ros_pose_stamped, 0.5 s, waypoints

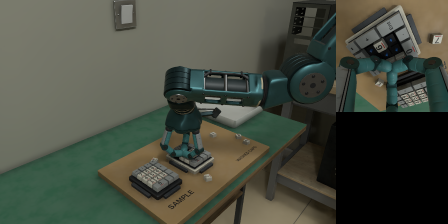R 518 42 907, 0 0 -100, -7 100 0, 1, tips 0 -9 135, 7 4 135, -7 4 135. Base. Camera 362 683 1350, 27 -86 -43, -95 -30 0
pose: {position: {x: 0.5177, y: 0.0422, z: 0.9071}, orientation: {x: 0.035, y: -0.999, z: 0.000, w: 0.001}}
gripper: {position: 0.0007}
thumb: {thumb_x: 0.0000, thumb_y: -0.0092, thumb_z: 0.1352}
index: {index_x: 0.0072, index_y: 0.0041, index_z: 0.1348}
middle: {middle_x: -0.0073, middle_y: 0.0042, middle_z: 0.1352}
base: {forward: 0.0000, left: 0.0000, turn_left: 0.000}

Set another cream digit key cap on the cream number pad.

pose: {position: {x: 0.5171, y: 0.0420, z: 0.9146}, orientation: {x: 0.035, y: -0.999, z: -0.001, w: -0.004}}
gripper: {position: 0.0272}
thumb: {thumb_x: 0.0000, thumb_y: -0.0216, thumb_z: 0.1362}
index: {index_x: 0.0188, index_y: 0.0108, index_z: 0.1357}
middle: {middle_x: -0.0188, middle_y: 0.0108, middle_z: 0.1362}
base: {forward: 0.0001, left: 0.0000, turn_left: 0.000}
